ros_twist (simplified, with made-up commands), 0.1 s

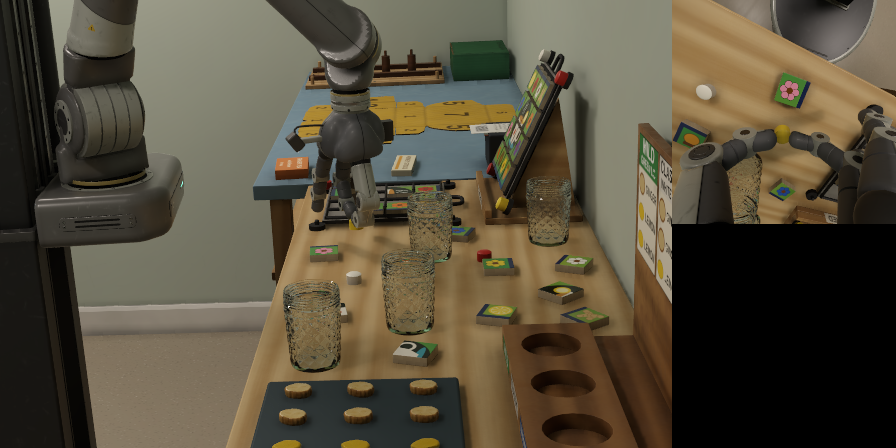R 454 -111 57, -1 4 -100, -27 96 4, 14, tips 0 -21 158, 30 103 172, 0 16 160, -30 107 170. Base. Camera 408 -1765 563, 1 96 -30, 100 -3 -6

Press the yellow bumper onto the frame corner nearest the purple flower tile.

twist: {linear: {x: -0.086, y: 0.216, z: 0.011}, angular: {x: 0.04, y: 0.01, z: 0.03}}
gripper: {position: 0.000}
thumb: {thumb_x: 0.000, thumb_y: 0.011, thumb_z: -0.008}
index: {index_x: 0.000, index_y: -0.018, index_z: 0.006}
middle: {middle_x: 0.000, middle_y: -0.010, middle_z: -0.005}
ring: {ring_x: 0.000, ring_y: -0.015, ring_z: 0.005}
cmd_vel: {linear: {x: 0.000, y: 0.000}, angular: {z: 0.00}}
